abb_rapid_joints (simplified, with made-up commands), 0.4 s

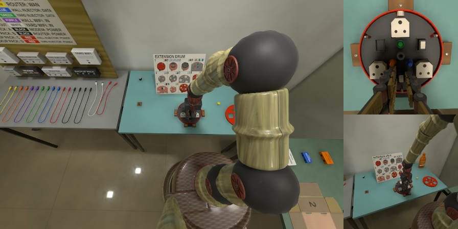R joints -5 0 44 111 -1 26 10, 432 36 45, -1 -1 -100, -7 -100 1, 17. Torso joints 76. Base. Camera 38 186 860, 45 -4 -89, -8 -100 0
MoveAbsJ [-5.4,-0.2,43.6,110.5,-1.0,26.2,10.3], v10, fine, tool0;
g_MoveTo 16.8;
Set_torso [76.3];
Set_base [0.0,0.0,0.0];

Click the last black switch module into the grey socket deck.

MoveAbsJ [-5.4,-0.6,43.4,110.8,-0.9,26.5,10.2], v10, fine, tool0;
g_MoveTo 17.5;
Set_base [-0.1,0.0,0.0];
